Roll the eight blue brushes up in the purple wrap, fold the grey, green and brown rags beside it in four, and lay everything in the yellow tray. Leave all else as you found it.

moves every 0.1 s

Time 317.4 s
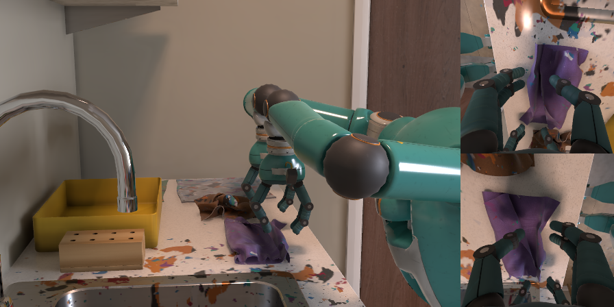C511 R520587561500600500599500511039t500471645i512528647m488528647e523541635 L525588523501600500401501489040t500529646i512472647m488472647e545544452

hold
L500500500
hold
R499500499
R496500493501500496500
R493500487501500492500
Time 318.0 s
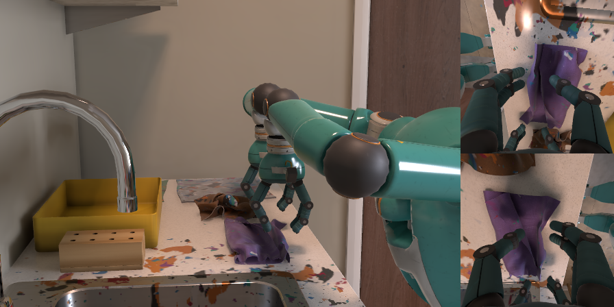C511 R520587560502600500599498511039t500471645i512528647m488528647e522541633 L525588523501600500401500489040t500529646i512472647m488472647e545544452

R491500482501500489500
R490501481502500488500e494503474
R492503483501500490500 Le501496500
R494505487501500492500
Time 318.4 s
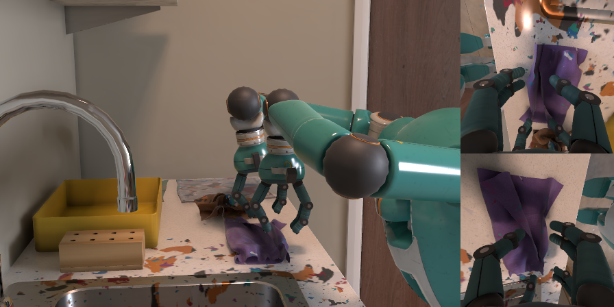C511 R516587553519598502598481511039t500471645i512528647m488528647e520543623 L525588522501600500401501489040t500529646i512472647m488472647e545543452

R496508490501500493500
R497510492500501494500
R499510495500500497500
R501509498
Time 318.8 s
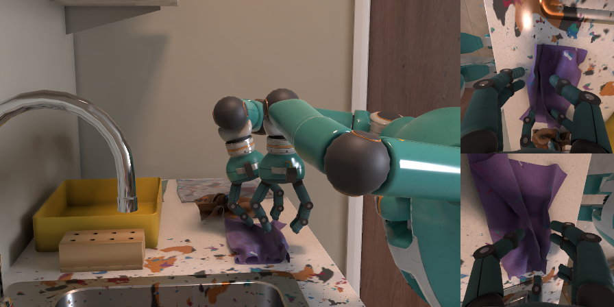C511 R515591549527596503596472510039t500471645i512528647m488528647e519546618 L525588522501600500401501489040t500529646i512472647m488472647e545543452

R502509499500500500500
R502508499
R504506500
R507503502
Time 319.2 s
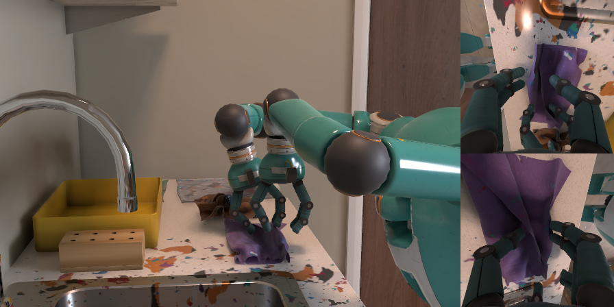C511 R516594549528596503596472510039t500471645i512528647m488528647e519548618 L525588522501600500401501489040t500529646i512472647m488472647e545543452

R509502504
R510501504
R510501506
R510501507
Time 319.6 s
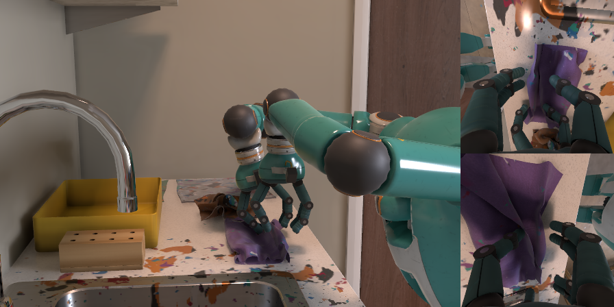C511 R520595551527596503596473511039t500471645i512528647m488528647e519549621 L525588522501600500401501489040t500529646i512472647m488472647e545543452

R509501508
R508500510
R505500512
R502500513
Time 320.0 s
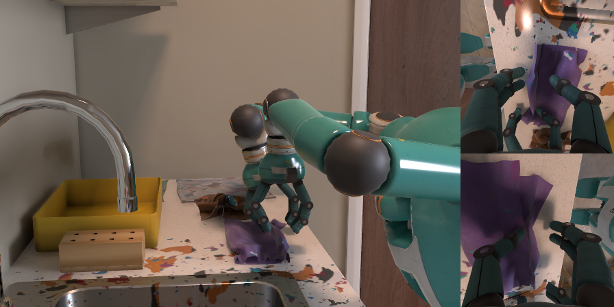C511 R524595555527596503596473510039t500471645i512528647m488528647e520549626 L525588522501600500401501489040t500529646i512472647m488472647e545543452

R500500515
R499500516e504497517
R499500517
R500499517
